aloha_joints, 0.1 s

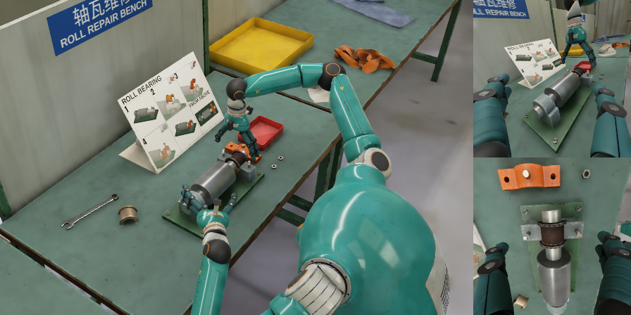R joints -35 135 62 93 -63 80 44, 499 -326 136, 0 0 -100, -98 20 0, 126, tips 0 -78 143, 12 77 145, -12 77 145. L joints 56 50 -29 138 37 -37 104, 458 -25 195, 50 -87 -7, -85 -47 -23, 126, tips 0 75 145, 12 -74 147, -12 -74 147. Torso joints 392. Base. Camera -19 957 1258, 28 -71 -65, -92 -39 2
[0.978, 0.871, -0.515, 2.409, 0.647, -0.640, 1.822, 1.00, 0.000, 0.075, 0.145, 0.012, -0.074, 0.147, -0.012, -0.074, 0.147, -0.606, 2.355, 1.076, 1.618, -1.106, 1.402, 0.775, 1.00, 0.000, -0.078, 0.143, 0.012, 0.077, 0.145, -0.012, 0.077, 0.145, 0.392, 0.000, 0.000, 0.000]

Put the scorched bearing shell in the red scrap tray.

[0.978, 0.871, -0.515, 2.409, 0.647, -0.640, 1.822, 1.00, 0.000, 0.075, 0.145, 0.012, -0.074, 0.147, -0.012, -0.074, 0.147, -0.609, 2.355, 1.074, 1.620, -1.107, 1.397, 0.776, 0.97, 0.000, -0.070, 0.145, 0.012, 0.066, 0.147, -0.012, 0.066, 0.147, 0.392, 0.000, 0.000, 0.000]
